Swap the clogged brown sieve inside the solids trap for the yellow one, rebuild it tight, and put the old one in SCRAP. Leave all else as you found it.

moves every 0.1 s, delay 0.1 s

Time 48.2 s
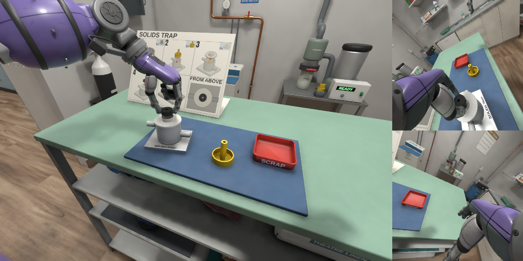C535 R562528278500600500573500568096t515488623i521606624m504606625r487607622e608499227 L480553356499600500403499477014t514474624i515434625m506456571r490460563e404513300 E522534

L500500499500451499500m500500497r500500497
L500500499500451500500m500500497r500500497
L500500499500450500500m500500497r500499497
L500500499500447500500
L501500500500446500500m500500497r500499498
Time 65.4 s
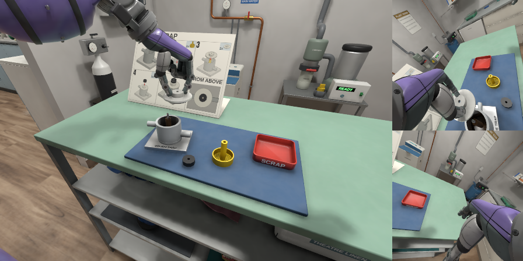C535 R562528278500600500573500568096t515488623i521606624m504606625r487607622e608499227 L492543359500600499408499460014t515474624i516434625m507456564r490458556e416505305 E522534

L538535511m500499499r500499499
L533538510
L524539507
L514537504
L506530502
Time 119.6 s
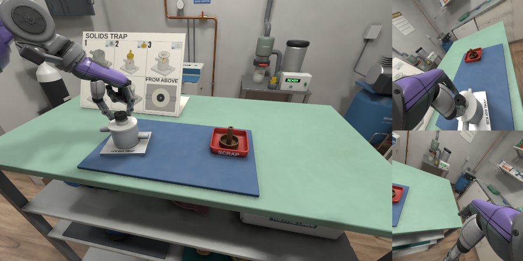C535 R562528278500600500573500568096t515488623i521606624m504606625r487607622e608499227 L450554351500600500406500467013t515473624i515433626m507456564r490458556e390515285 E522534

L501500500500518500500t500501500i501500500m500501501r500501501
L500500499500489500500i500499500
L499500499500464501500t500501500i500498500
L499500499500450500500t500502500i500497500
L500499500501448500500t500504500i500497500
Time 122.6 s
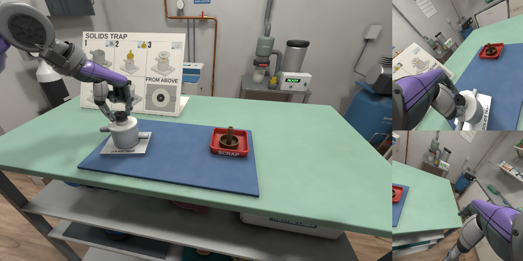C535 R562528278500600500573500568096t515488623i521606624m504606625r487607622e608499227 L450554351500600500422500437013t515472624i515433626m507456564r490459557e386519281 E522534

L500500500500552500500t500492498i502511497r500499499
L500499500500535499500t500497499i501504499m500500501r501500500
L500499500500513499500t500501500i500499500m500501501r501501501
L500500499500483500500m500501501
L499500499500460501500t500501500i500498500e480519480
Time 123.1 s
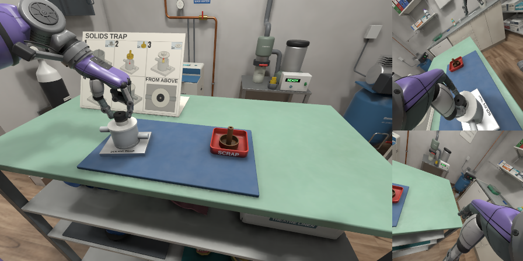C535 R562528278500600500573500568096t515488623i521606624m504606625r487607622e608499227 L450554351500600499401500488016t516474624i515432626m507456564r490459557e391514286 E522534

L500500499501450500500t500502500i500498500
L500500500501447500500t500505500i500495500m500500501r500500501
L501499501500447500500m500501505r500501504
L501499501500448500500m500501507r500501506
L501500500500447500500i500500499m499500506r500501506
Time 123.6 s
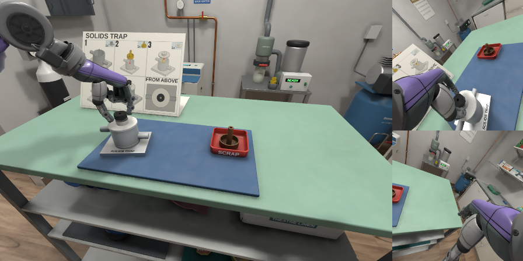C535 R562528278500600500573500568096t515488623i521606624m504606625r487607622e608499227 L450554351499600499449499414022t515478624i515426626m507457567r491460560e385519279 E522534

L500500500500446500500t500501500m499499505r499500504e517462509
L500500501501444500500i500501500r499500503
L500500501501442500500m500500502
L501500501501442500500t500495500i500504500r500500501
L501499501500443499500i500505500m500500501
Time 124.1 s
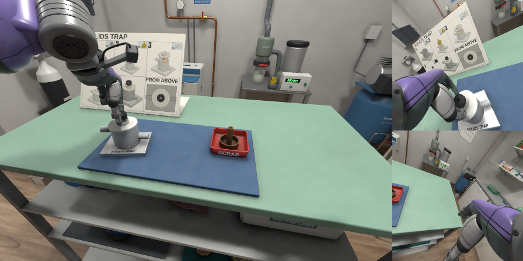C535 R562528278500600500573500568096t515488623i521606624m504606625r487607622e608499227 L450554351499600500545500411023t515479624i515426626m506456573r490460566e402495287 E522534

L501499500500454500500i500505500
L500500500500475500500t500496500i500505500
Li500505500
L499500500500501500500t500501500i500501500
L500500500500514500500t500496499i500505499
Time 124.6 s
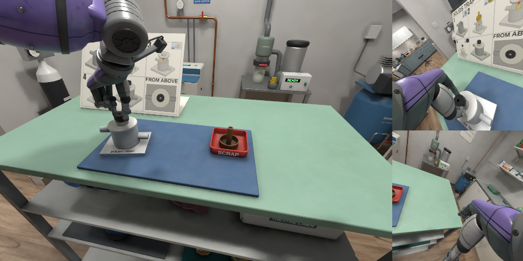C535 R562528278500600500573500568096t515488623i521606624m504606625r487607622e608499227 L450554351500600500584500446015t515474624i515432626m506457574r490460566e413489292 E522534

L500500500500534500500t501491498i501508498m500500497r500500497
L499500500500550499500t501489497i501511497
L499500500500556499500m500500497r500500497
L500500500500556500500t499489498i501512497m500500497r500500497
L501500500501556500500m500500497
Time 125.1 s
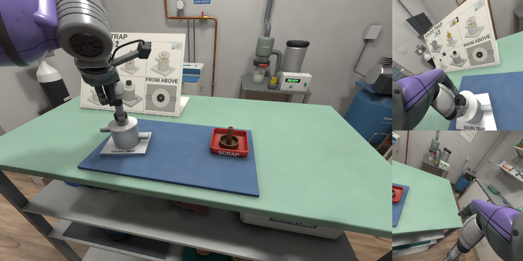C535 R562528278500600500573500568096t515488623i521606624m504606625r487607622e608499227 L450554351500600499527499404013t517473624i515433625m506456571r490460563e392505283 E522534

L500500499501556500500m500500497r500500497
L500500499500554500500m500500497r500499497
L500500500500554500500
L500500500500553500500m500500497r500499498
L499500500500553500500
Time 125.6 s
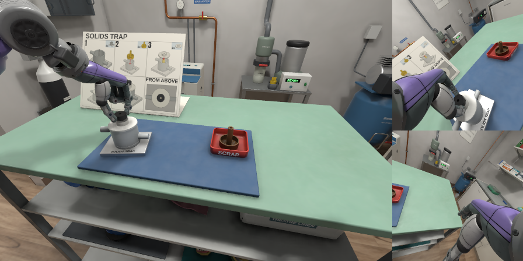C535 R562528278500600500573500568096t515488623i521606624m504606625r487607622e608499227 L450554351500600500434500425013t515473624i515433626m506456566r490459558e385519280 E522534

L499500500500552500500t500490497m500499497r500499498
L500500500500551500500t500492498i502509498m500499499r500499499
L501500500500533500500t500498499i501503499m500500501r500500501
L501500500500510500500t500501500i500499500
L500500499500481500500t499501500e489511490
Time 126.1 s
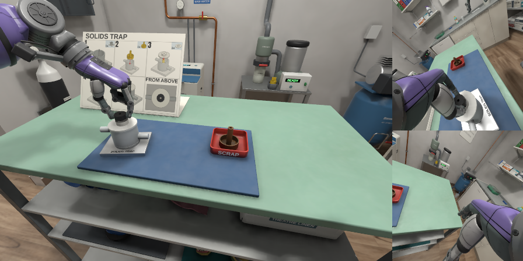C535 R562528278500600500573500568096t515488623i521606624m504606625r487607622e608499227 L450554351500600500400500491015t516474624i515433625m506456564r490458557e392512287 E522534

L499500499500459500500t499501500i499498500
L499500499500449500500t500502500i500498500
L501500500501448500500t500505500i500495500m500500502r500501501
L501500501501447500500m500501505r500501504
L500500501500447500500i500498500m500500506r500501506
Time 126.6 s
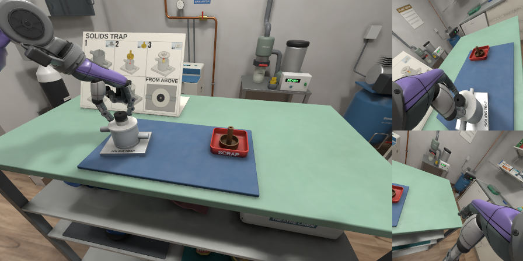C535 R562528278500600500573500568096t515488623i521606624m504606625r487607622e608499227 L450554351500600500434500425021t515477624i515427626m506456566r490459559e385520279 E522534

L500499500500446500500m500500506r500500506e509475504
L500499500500445500500m500500504r500500504
L500500501500444500500m500500502
L501500501501443500500m500500502
L501500501501443500500t500495500i500507500
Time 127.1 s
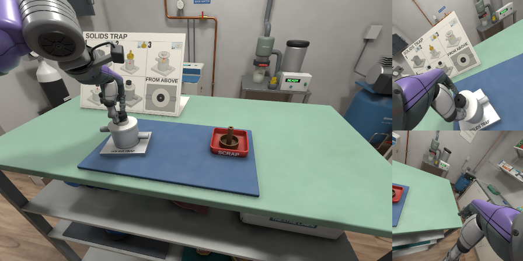C535 R562528278500600500573500568096t515488623i521606624m504606625r487607622e608499227 L450554351500600499527499404023t515479624i515426626m506457573r490460566e397498284 E522534

L501500500501442500500
L501500500500455500500t500495500i500507500
L501500500500477500500t500496500i500507500
Lt500496500i500502499
Lt501500500i501505499
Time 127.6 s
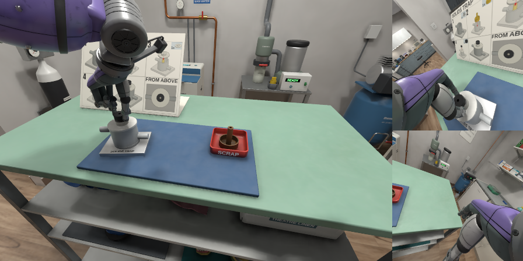C535 R562528278500600500573500568096t515488623i521606624m504606625r487607622e608499227 L450554351500600500584500446015t515474624i515432626m506457574r490460566e414488292 E522534

L500500500500500500500t501495499i501509498m500500499
L500500500500511500500t501489497i502514496m500500497r500500497
L500500500500530500500t502483495i503520494
L499500499500545499500t501481494i503521493m500500497r500500497
L500499499500550499500m500500497r500500497
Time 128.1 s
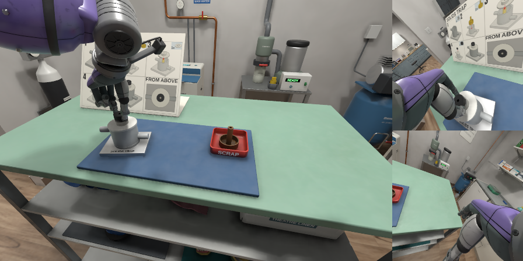C535 R562528278500600500573500568096t515488623i521606624m504606625r487607622e608499227 L450554351500600500566500425013t516473624i515434626m506457572r490460563e404493287 E522534

L500500500500550500500t500482495m500500497
L500500500500550500500t499483495m500500497r500500497
L500499500501538500500t500491498i502510498m500500499r500500499
L500499500501520500500t501500500i500500501m500500502r500500502
Lt500501500i500499500r500500502
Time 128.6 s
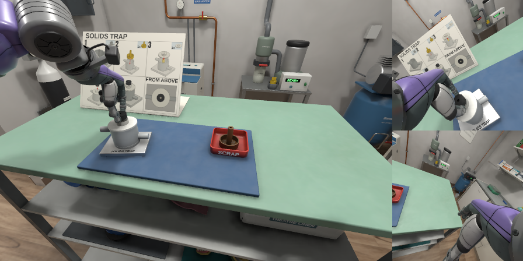C535 R562528278500600500573500568096t515488623i521606624m504606625r487607622e608499227 L450554351500600500492500400013t517473624i515433626m507456568r490460560e388511280 E522534

Lt500501500i500499500
Lt500502500i500498499
Lt500502500
Lt499505500i500495500m500500501r500500502
Lt499504500i500496500m500500502r500500503
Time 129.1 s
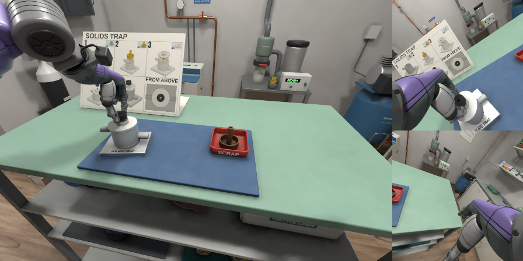C535 R562528278500600500573500568096t515488623i521606624m504606625r487607622e608499227 L450554351500600500490500400018t517476624i515430626m507456570r490460562e388511280 E522534

Lr500500503
Lt499501500m500500502r500500502
Lm500500502r500500502
hold
L500500500500489500500
L500500500499470500500
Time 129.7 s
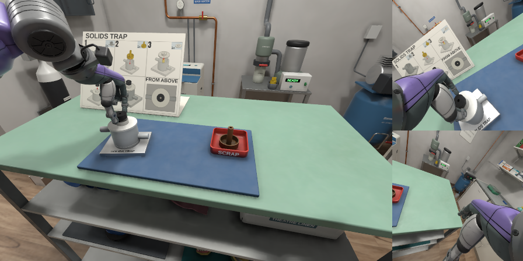C535 R562528278500600500573500568096t515488623i521606624m504606625r487607622e608499227 L450554351500600500492500400023t516480624i515427626m507457574r490460566e389510280 E522534

L501501499499456500500
L501500500500450500500
L500500501501450500500t499495500i500506500
L500500501501450500500
L501500500500462500500t500495500i500506500e535486518
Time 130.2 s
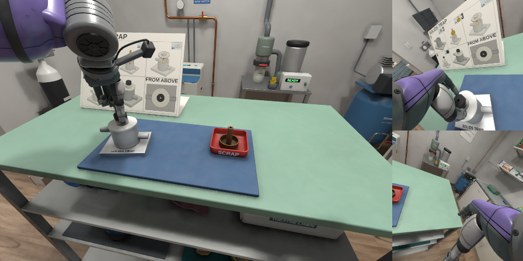C535 R562528278500600500573500568096t515488623i521606624m504606625r487607622e608499227 L450554351500600500567500426020t515477624i515429626m507457574r490460566e409489289 E522534

L501499500500479500500t500495500i500506500
L499500500500494500500i500502500
L499500500500502500500t501496499i501507498
L499500500500514500500t502489497i502513496m500500498r500500497
L500500500500531500500t502482495i503519494m500500497
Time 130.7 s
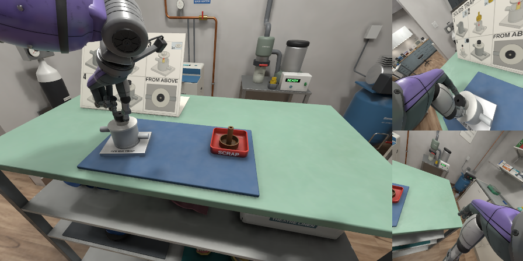C535 R562528278500600500573500568096t515488623i521606624m504606625r487607622e608499227 L450554351500600500583500444015t515474625i515433626m507457574r490460566e412489291 E522534

L500500499500542500500t501484495i502516495m500500497r500500497
L500500499500547500500t499491498i501510498m500500497r500500497
L500500500500547500500t498492498i501509498m500500497
L500499500500547500500t498491498i502512497m500500497r500500497
L500500500500546500500t498492498i502510497m500500497r500499497
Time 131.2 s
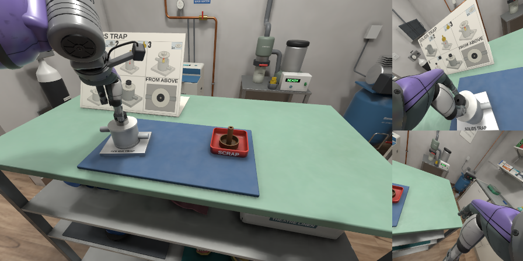C535 R562528278500600500573500568096t515488623i521606624m504606625r487607622e608499227 L450554351500600500519500402014t517473624i515433626m507456569r490460561e391505282 E522534

L500500500500546500500t498493499i502509498m500500497
L500500500500543500500t497493498m500500497r500499497
L500500500500537500500m500500497r500499498
L500500500500530500500m500499498
L500500500500523500500t496492498i501510497r500499499
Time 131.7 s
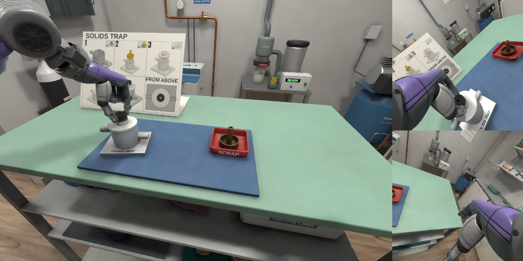C535 R562528278500600500573500568096t515488623i521606624m504606625r487607622e608499227 L450554351500600500447500415014t517473624i515433625m507456564r490458557e385519279 E522534

L500500500500515500500t496490498i502512497m500499499
L500500500501507500500t496488497i502514496
Lt496486496i503515496
L500500500500501500500t496484495i503517495
Lt496483495i504519494
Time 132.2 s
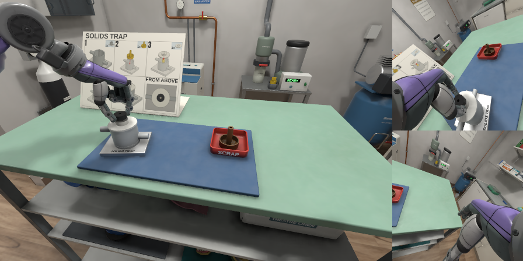C535 R562528278500600500573500568096t515488623i521606624m504606625r487607622e608499227 L450554351500600501433500426014t518473624i515434625m507455563r490457556e385520279 E522534

Li503519494
L500500500500509500500t495483495
L500500499500525500500
L500500500500532500500
L500500500500529500500
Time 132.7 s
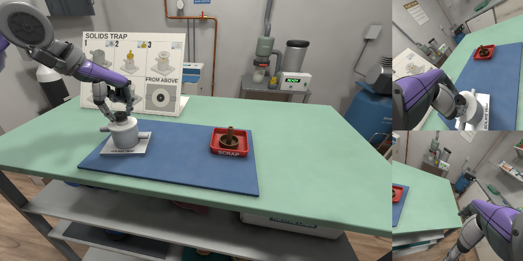C535 R562528278500600500573500568096t515488623i521606624m504606625r487607622e608499227 L450554351500600500418500442014t518473624i515434625m507455563r490457556e386518281 E522534

L500500500500520500500
Lt493483495
hold
L500500499500501500500
Lt491483495
L500500499500500500500t495492498i502510498
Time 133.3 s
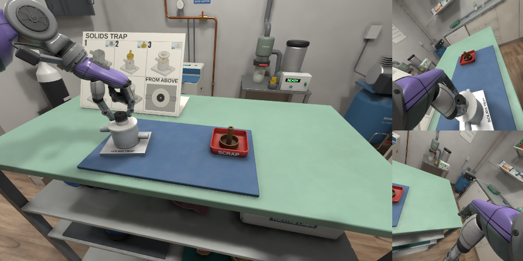C535 R562528278500600500573500568096t515488623i521606624m504606625r487607622e608499227 L450554351500600500407500462014t519473624i515434625m507455563r490457556e388516283 E522534

L500500499500499500500t501500500i500501500
L500500499500498500500t500501500i500499500
L500500500t500502500i500499500
L500494500t499502500i500499500
L500483500t499503500i500498500
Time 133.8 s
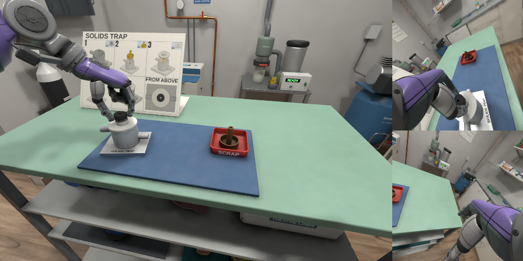C535 R562528278500600500573500568096t515488623i521606624m504606625r487607622e608499227 L450553351500600500408500460017t520475624i514431626m507455563r490457556e388516282 E522534

L503471496500499500500t499504500i500496499m500500501
L509461488500497500500t498509500i501491500m500501505r500502505
L518460478500494500500t497514500i500486500m500502507r500501505
L526465469500492500500t497517500i500483500m499501507r500501505
L529471465500491500500t498518500i500483500m499500506r500501505
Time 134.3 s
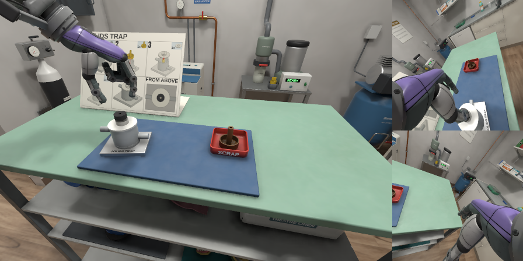C535 R562528278500600500573500568096t515488623i521606624m504606625r487607622e608499227 L457536343500600500412500453039t517490625i515416626m507457570r490459561e389509280 E522534

L528476466500491500500t498518500i500483500r500501505
L523482472499493500500t499517498i500485498
L516487480499495500500m500500501
L509493490
L504498496500499500500i501498500m500500501
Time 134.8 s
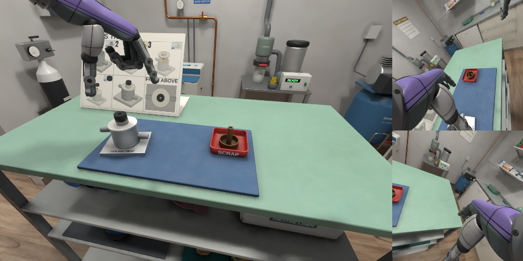C535 R562528278500600500573500568096t515488623i521606624m504606625r487607622e608499227 L468527330500600500418500443071t515512623i515395624m506457574r490460566e390501276 E522534

hold
hold
hold
hold
hold
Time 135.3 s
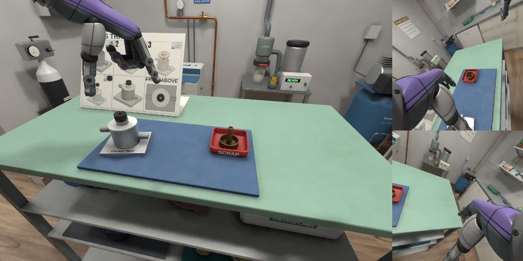C535 R562528278500600500573500568096t515488623i521606624m504606625r487607622e608499227 L468527330500600500418500443071t515512623i516396624m506456574r490460566e390501276 E522534

hold
hold
hold
hold
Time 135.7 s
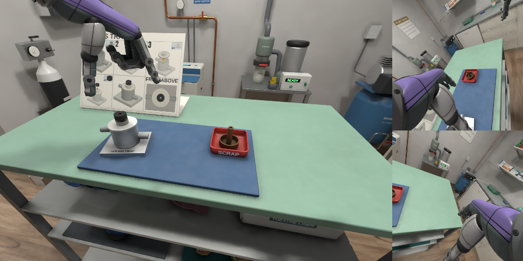C535 R562528278500600500573500568096t515488623i521606624m504606625r487607622e608499227 L468527330500600500418500443071t515512623i516396624m506456574r490460566e390501276 E522534

hold
hold
hold
hold
hold
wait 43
done
